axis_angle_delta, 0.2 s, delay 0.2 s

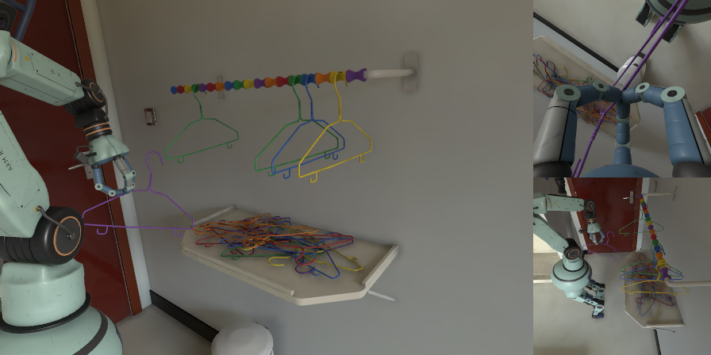R 167 17 254, 10 -27 -96, 4 96 -27, 1, tips 0 -9 133, 5 5 133, -7 6 133. Base. Camera -210 -760 490, 74 62 -27, 62 -78 -7

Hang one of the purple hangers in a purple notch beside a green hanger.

position: 0.8 0.1 0.2; rotation: 0.37 -0.92 0.14 3.4; gripper: 0.0; thumb: 0.0 0.7 -0.5; index: -1.0 -0.8 -0.9; middle: 0.8 -0.6 -0.8
base: 0.0 0.0 0.0
